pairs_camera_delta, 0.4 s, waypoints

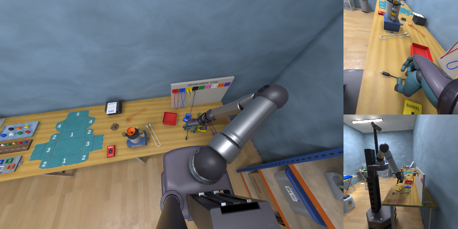R 137 136 915, -11 75 65, -94 -28 17, 10, tips 18 29 106, 17 65 108, 6 43 74, -10 40 66, -21 39 60. Base. Camera 902, 0 -51 -86

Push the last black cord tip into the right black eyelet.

position x=-10 y=+35 z=+18 rotation rx=+0.0 ry=-1.3 rz=-2.2 grip=-5 thumb thumb_x=+0 thumb_y=+3 thumb_z=+0 index index_x=+0 index_y=-3 index_z=+0 middle middle_x=+0 middle_y=+0 middle_z=+0 ring ring_x=+0 ring_y=-1 ring_z=+0 little little_x=+0 little_y=+0 little_z=-1 | base forward=+0 left=+0 turn_left=+0.0
